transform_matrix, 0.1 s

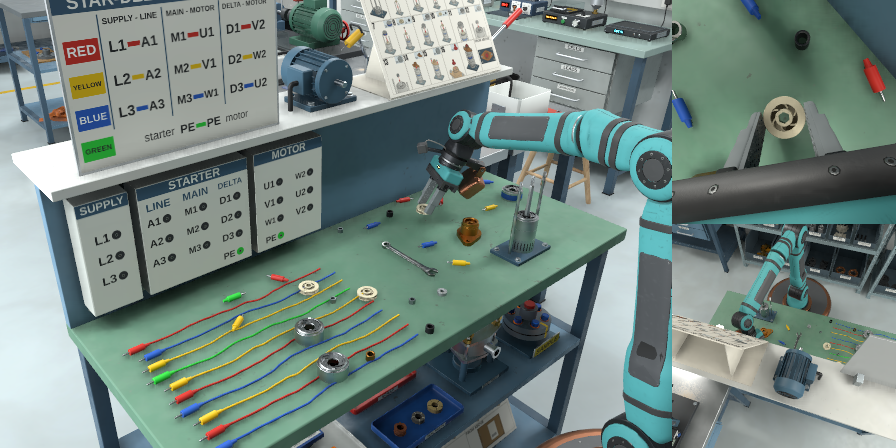R 747 6 44, 18 38 -91, 91 -42 0, 43. Base. Camera -304 1097 811, 70 -53 -48, -60 -80 2
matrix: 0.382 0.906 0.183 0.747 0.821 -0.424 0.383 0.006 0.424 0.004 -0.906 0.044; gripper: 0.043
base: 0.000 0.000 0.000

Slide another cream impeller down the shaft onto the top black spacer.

matrix: 0.483 0.846 0.227 0.720 0.767 -0.533 0.358 -0.017 0.424 0.001 -0.906 0.097; gripper: 0.037
